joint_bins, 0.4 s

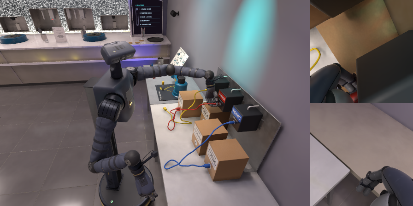R joints -17 21 41 135 25 -101 46, 325 -454 155, 13 28 -95, 51 -84 -18, 44, tips 15 17 124, 24 76 125, 6 76 125, -10 40 66, -22 39 59. L joints 86 34 -80 60 96 -72 139, 720 173 293, 42 -78 -46, 13 -45 88, 0, tips 10 -45 121, 21 -62 126, 4 -57 124, -13 -55 121, -30 -61 109. Torso joints 813. Base. Camera 405 -936 1015, -11 82 -56, 99 13 0

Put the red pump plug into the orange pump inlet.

127 128 130 128 129 129 127 117 128 128 128 128 128 128 128 128 128 128 128 128 128 128 128 128 130 128 137 127 128 135 0 127 133 132 128 126 129 128 128 128 128 129 128 128 128 128 128 128 128 128
